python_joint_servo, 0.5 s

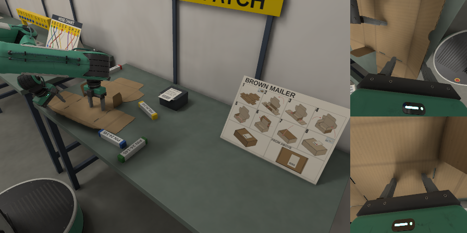R joints 72 22 -108 85 80 -70 49, 542 -89 16, -12 -4 -99, 31 -95 0, 71. L joints 66 12 -114 118 36 -93 40, 378 2 60, 41 9 -91, -88 -21 -42, 69. Torso joints 726. Base. Camera 33 -1159 758, 58 56 -59, 68 -73 -1
right.servo_j([1.264, 0.390, -1.883, 1.489, 1.398, -1.213, 0.852])
right.gripper.move(0.071)
left.servo_j([1.161, 0.211, -1.995, 2.066, 0.622, -1.622, 0.702])
left.gripper.move(0.069)
torso.move(0.726)
base.move(0.000, 0.000, 0.000)

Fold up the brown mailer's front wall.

right.servo_j([1.252, 0.386, -1.890, 1.476, 1.398, -1.208, 0.840])
left.servo_j([1.218, 0.251, -1.989, 2.019, 0.613, -1.571, 0.637])
left.gripper.move(0.035)
